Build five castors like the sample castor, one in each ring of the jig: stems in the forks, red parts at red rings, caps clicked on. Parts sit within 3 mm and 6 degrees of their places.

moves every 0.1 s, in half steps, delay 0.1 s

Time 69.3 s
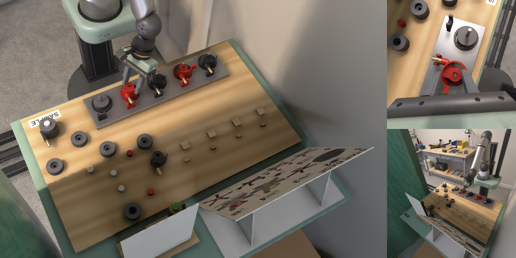C560 R474785450476593471422500563042e457666523

R500510500
R500510500
hold
R500504500500500500516
hold
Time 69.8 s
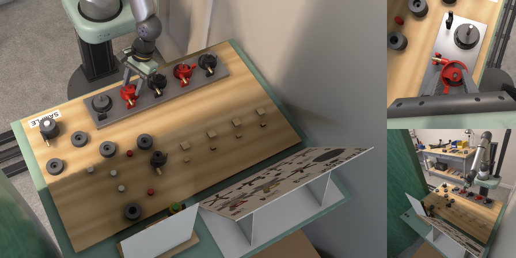C560 R474787450476593471422500563043e458667521

hold
hold
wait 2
R500480500
R501460498
R502454494501498498500
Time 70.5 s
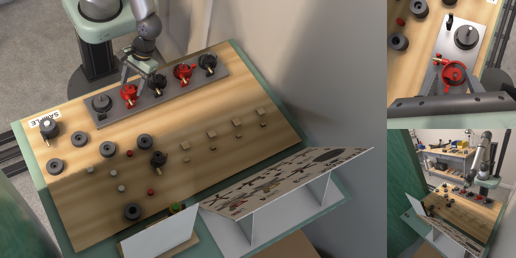C560 R474783450476593470422500563058e456666524

R508460481503496500500
R519472456508492499500
R530486434513486497500
R537494419515480497500
R541496414517476496500
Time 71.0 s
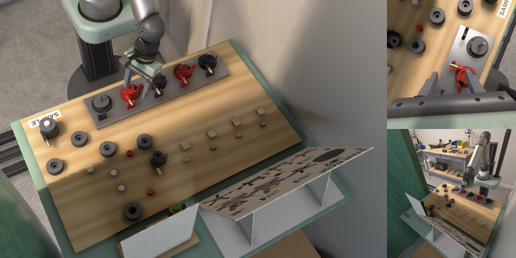C560 R481776436481595477416496554058e458669516

R541500411519472493500
R538500412519472493500
R538502412518472491500
R539506413516472490500
R539512413516472490500
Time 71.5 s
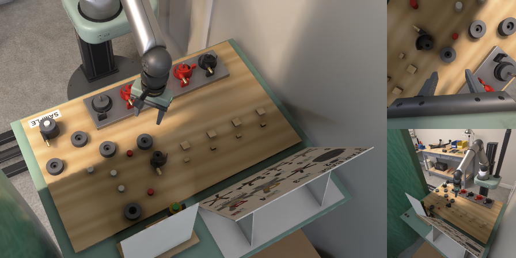C560 R492777412492599491404495529058e460683493

R540518416513474490500
R533528426509478492500
R525534442508484494500
R515534466504490495500
R507528485501494496500
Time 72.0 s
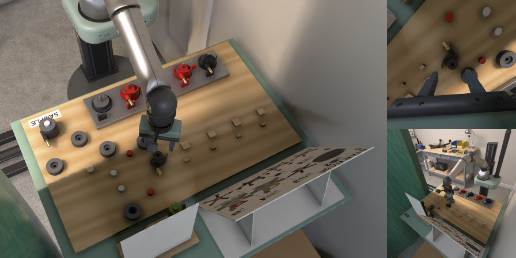C560 R500784395499600500401499510058e463703474

R503514497
hold
hold
hold
R497520500500504500500
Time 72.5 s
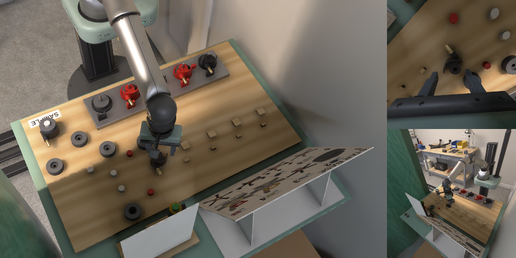C560 R500786394500600500400500509058e463704474

R497538500500508500500
R499540502
R500530503
R500518500
R501508498
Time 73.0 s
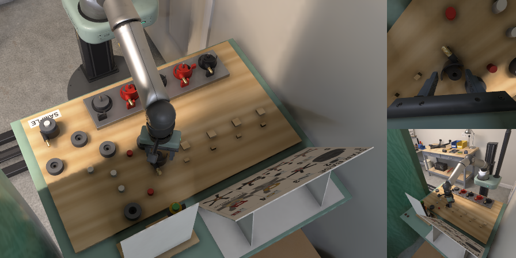C560 R500795395500600500401500513058e463706472

R500502500
R500500500500500500472
R500500500
hold
hold
